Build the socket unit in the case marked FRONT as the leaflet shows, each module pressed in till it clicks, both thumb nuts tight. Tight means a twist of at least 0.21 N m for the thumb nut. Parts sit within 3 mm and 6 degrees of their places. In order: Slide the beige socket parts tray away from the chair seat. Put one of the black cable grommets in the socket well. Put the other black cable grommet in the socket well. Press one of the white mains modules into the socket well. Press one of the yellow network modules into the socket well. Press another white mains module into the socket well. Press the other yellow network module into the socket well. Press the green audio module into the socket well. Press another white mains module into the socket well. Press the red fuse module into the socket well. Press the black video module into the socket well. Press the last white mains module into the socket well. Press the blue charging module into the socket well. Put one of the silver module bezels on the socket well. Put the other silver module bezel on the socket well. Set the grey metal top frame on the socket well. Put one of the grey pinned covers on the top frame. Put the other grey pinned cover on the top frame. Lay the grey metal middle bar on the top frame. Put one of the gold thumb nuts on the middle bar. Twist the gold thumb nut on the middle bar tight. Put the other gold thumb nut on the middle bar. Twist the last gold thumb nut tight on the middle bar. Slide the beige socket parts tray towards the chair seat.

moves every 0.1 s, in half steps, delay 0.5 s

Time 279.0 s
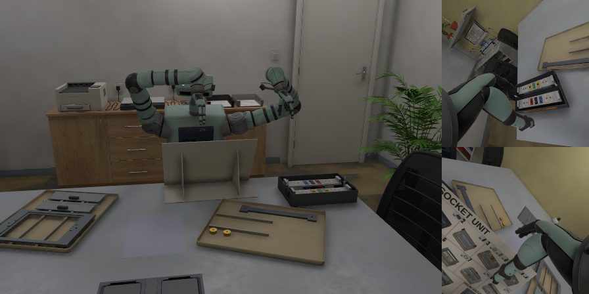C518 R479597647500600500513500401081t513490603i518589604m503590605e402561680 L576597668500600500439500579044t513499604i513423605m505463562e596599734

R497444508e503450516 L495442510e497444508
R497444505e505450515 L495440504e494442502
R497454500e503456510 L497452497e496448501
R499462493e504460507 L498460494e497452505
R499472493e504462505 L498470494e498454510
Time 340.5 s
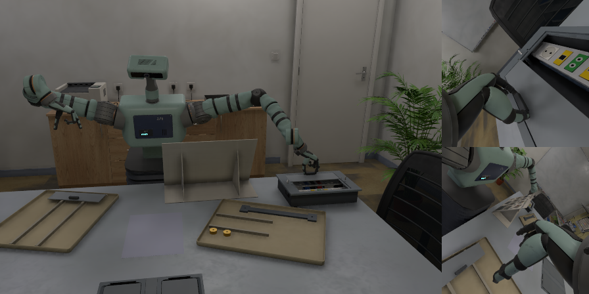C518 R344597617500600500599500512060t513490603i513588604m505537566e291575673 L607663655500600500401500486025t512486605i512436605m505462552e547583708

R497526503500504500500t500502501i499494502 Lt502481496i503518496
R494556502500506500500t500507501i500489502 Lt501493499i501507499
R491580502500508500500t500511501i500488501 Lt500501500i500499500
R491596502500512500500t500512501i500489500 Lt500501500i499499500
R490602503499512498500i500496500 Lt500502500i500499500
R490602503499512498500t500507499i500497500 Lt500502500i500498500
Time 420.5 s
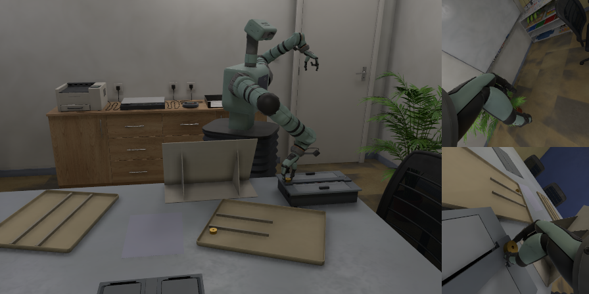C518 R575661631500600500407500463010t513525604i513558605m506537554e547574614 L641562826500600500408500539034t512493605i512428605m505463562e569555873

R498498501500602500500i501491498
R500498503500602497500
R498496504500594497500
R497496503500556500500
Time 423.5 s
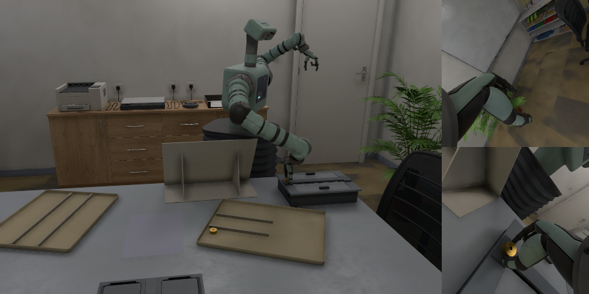C518 R575661631500600500487500599022t513515604i513562605m506537557e519582612 L641562826500600500408500539034t512493605i512428605m505463562e569555873

R500498500500402500500
R500496500497396500500
R500496500497396500500
R498496501498396501500
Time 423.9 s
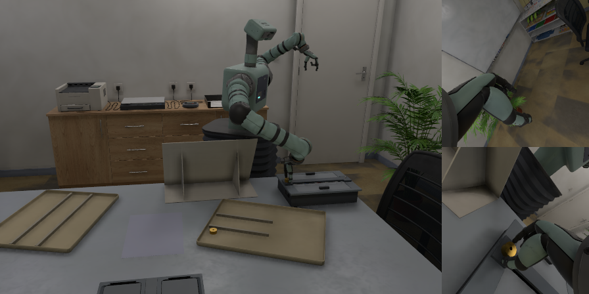C518 R575661631500600500483500599022t513515604i513563605m506536562e519582612 L641562826500600500408500539034t512493605i512428605m505463562e569555873

R498496501498396501500
R497496500498394501500
R497496500498394501500
R498498501500396500500
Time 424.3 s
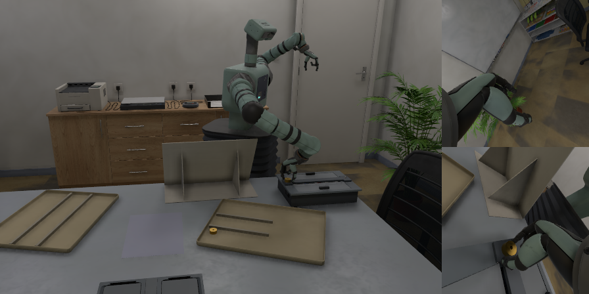C518 R575661631501600500422501563022t513515604i513563605m506536562e532581612 L641562826500600500408500539034t512493605i512428605m505463562e569555873

R500498500500396500500
R499498498500396500500
R497496500500398500500
R497496500499400498500
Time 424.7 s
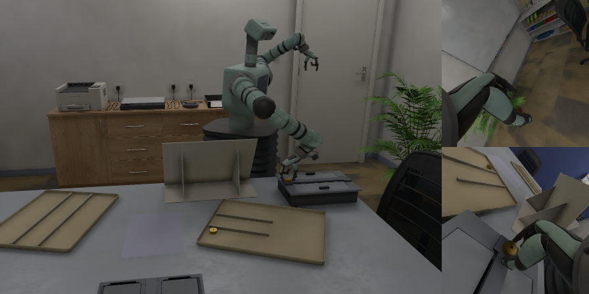C518 R575661631500600500401500489022t513515604i513563605m506536562e543576613 L641562826500600500408500539034t512493605i512428605m505463562e569555873

R498498501499430498500
R498498501500470500500
R497498500
hold
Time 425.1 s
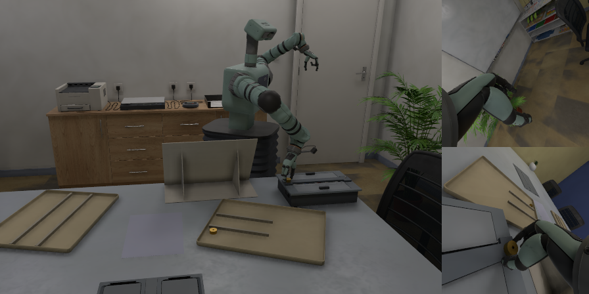C518 R576661631500600501438501422022t513515604i513563605m506536562e548570614 L641562826500600500408500539034t512493605i512428605m505463562e569555873

hold
hold
hold
R496498498
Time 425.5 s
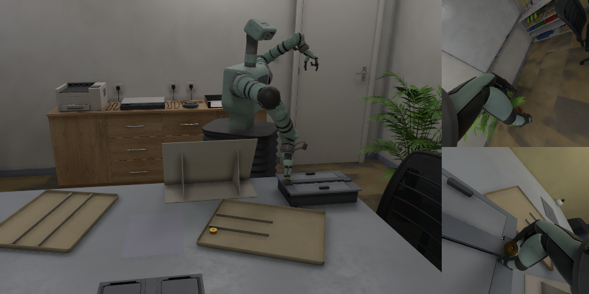C518 R575661631500600500476500403022t513515604i513563605m506536562e548566614 L641562826500600500408500539034t512493605i512428605m505463562e569555873

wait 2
R497498497t500501500
R495498494t500505500i500496500
hold
Ri500496500
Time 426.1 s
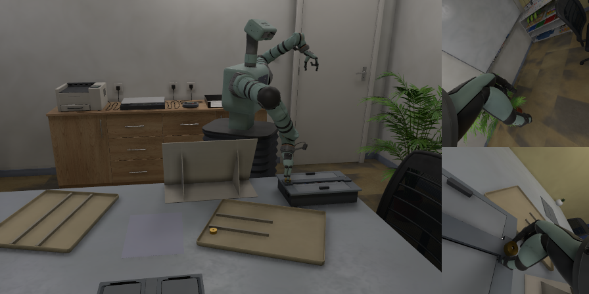C518 R575661631500600500475500403022t513515604i513563605m506536562e547566614 L641562826500600500408500539034t512493605i512428605m505463562e569555873

Rt499500500i500496500
R499498498500508500500t500498500i500496500
R499498498500544500500i500496500
R497498500500582500500t500499500i500495500
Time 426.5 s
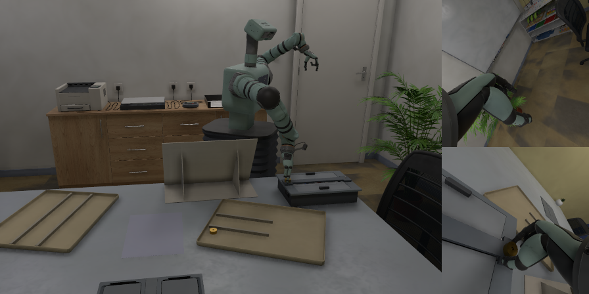C518 R575661630500600500475500403020t513516604i513562605m506536562e547566613 L641562826500600500408500539034t512493605i512428605m505463562e569555873

R497496500500600500500i500495500
R500496500500602500500t500501500i500499500
R500498500500602500500t500505499i500496498m500500499
R498498501500602500500t500510499i501491497m500500497
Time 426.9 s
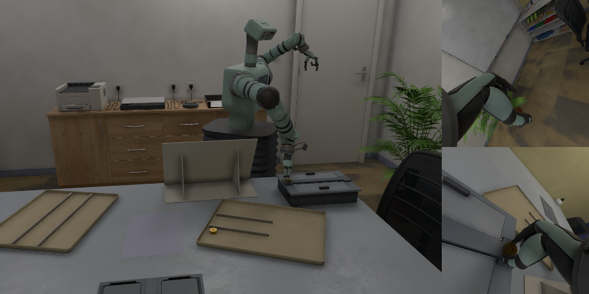C518 R575661630500600500473500404016t513518604i513557605m506536562e547566613 L641562826500600500408500539034t512493605i512428605m505463562e569555873

R497498503500602500500t500511498i501489496
R498496501500602500500m500500497
R500496503502602499500i501488497m500500497
R500496503502602499500i502488497
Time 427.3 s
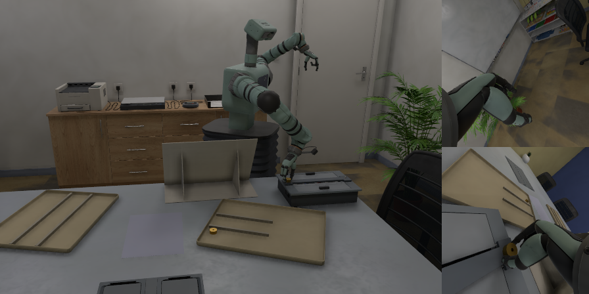C518 R575661630500600500417500444016t513517604i513555606m506536562e547571614 L641562826500600500408500539034t512493605i512428605m505463562e569555873

R501496502500602500500i502488497m500500497
R501496502500602500500t500506499i502489498
R500496500500602497500t500507499i501488497m500500497
R502496499500596497500
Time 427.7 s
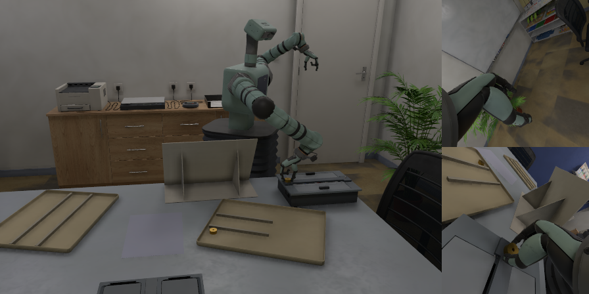C518 R575661630500600499402500519012t513521604i513555605m506537559e541577613 L641562826500600500408500539034t512493605i512428605m505463562e569555873

R502498499502560499500m500500498
Rm500501498
R503498497499502498500
hold
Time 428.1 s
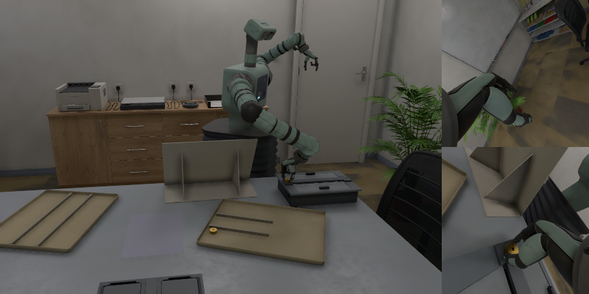C518 R574661630499600500444500583012t513522604i513556606m506537556e529581612 L641562826500600500408500539034t512493605i512428605m505463562e569555873

hold
R503496497t499505499i501491498
Rt499502499i500497499
Rt500499500i500501500
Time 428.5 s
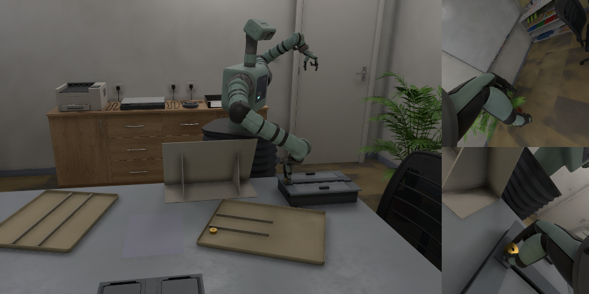C518 R574661630499600501487499599012t514522604i513556606m506537554e519581611 L641562826500600500408500539034t512493605i512428605m505463562e569555873

R502496499499490498500t500498500i500501500
R500496500499456498500t500497500i500501500
R500498500499420498500t500497500i500501500
R500498500500404500500t500494500i500506499m500500502
R500498500498408501500t499496500i500505499m500499505
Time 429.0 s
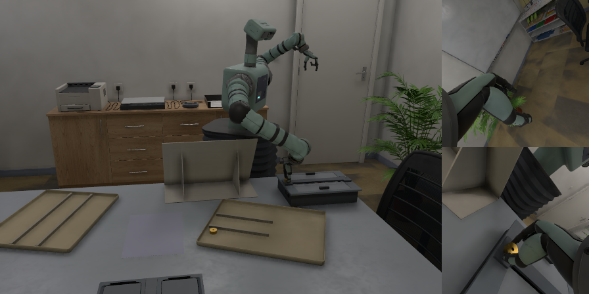C518 R574661630499600500488500599013t514522604i513557606m506538553e519581611 L641562826500600500408500539034t512493605i512428605m505463562e569555873

R498496501498442501500i500503499m500498506
R497496500498476501500m500499506
Rm499500505
hold
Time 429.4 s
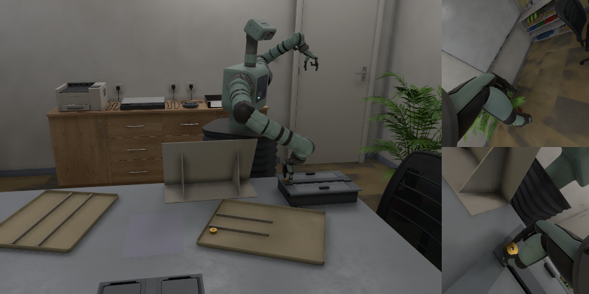C518 R575661630501600500459500591016t514520604i513559606m506538553e525581611 L641562826500600500408500539034t512493605i512428605m505463562e569555873

Rt500503500i500498500m500500503
R498498501t500504500i500496500
Rm500500501
Rt500504500i500496500
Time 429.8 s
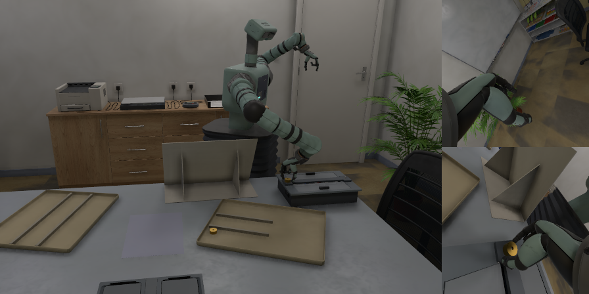C518 R575661630500600500424500565021t513516604i513564605m506536558e533580612 L641562826500600500408500539034t512493605i512428605m505463562e569555873

R497496500i500496500
Rt500503500
Rt499503500i500501500
Rt499504500
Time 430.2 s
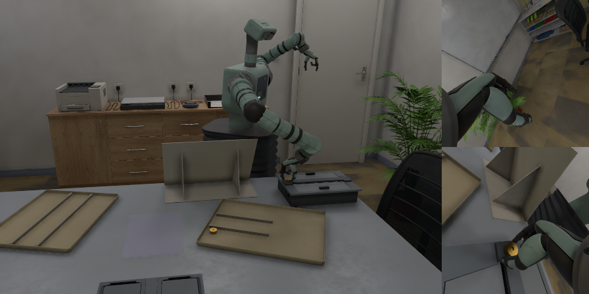C518 R575661630500600500424500565019t513517604i513562605m505536562e534580612 L641562826500600500408500539034t512493605i512428605m505463562e569555873

Rt500505499i501494499
Rt501513496i502484496m500500498
Rt501514496i502483496m500500497
R498498501t501514496
Rt501515496i502484496m500500497
R498498501t501516495i502484495m500500497
